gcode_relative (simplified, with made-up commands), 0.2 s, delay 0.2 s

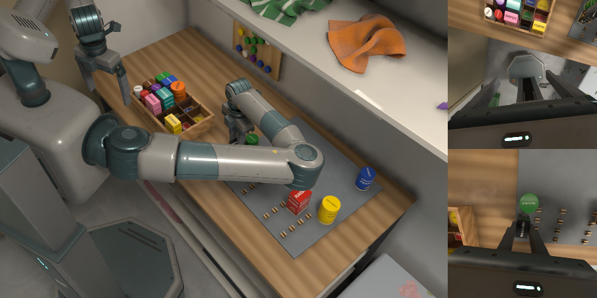R 467 -351 96, 0 0 -100, -49 -87 0, 34. L 284 10 339, 0 0 -100, 0 -100 0, 128. Base. Camera -333 -711 1177, 55 28 -79, 46 -89 0

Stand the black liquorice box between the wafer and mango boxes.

T1 G91 G1 X0.5 Y26.9 Z16.2 A-0.1 B0.2 C8.2 S30.2
T2 G91 G1 X0.2 Y0.4 Z-0.1
